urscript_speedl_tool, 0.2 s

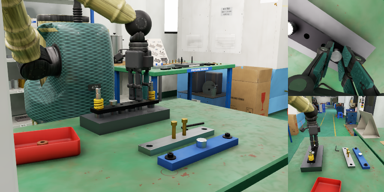R -17 187 971, 0 100 0, 57 0 82, 21. Base. Camera 1125, 0 19 98, 100 0 0

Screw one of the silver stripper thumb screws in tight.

speedl(in_tool([0.000, 0.000, 0.000, 0.01, -0.02, 2.04]), a=5)
rq_move(255)
set_base([0.000, 0.000, 0.00])
